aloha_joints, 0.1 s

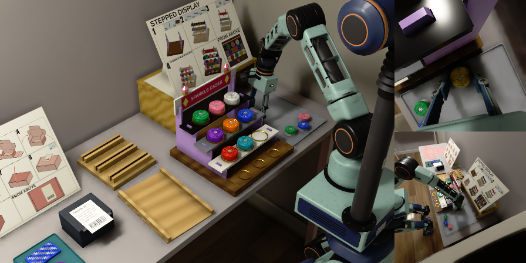R joints 18 48 -12 88 24 49 59, 541 -198 32, 3 16 -99, 98 -21 0, 53. Torso joints 345. Base. Camera -464 1112 1206, 56 -56 -61, -71 -70 -1
[0.312, 0.846, -0.204, 1.539, 0.421, 0.856, 1.037, 0.39, 0.345, 0.000, 0.000, 0.000]

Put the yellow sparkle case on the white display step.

[0.310, 0.838, -0.206, 1.540, 0.419, 0.862, 1.039, 0.36, 0.345, 0.000, 0.000, 0.000]
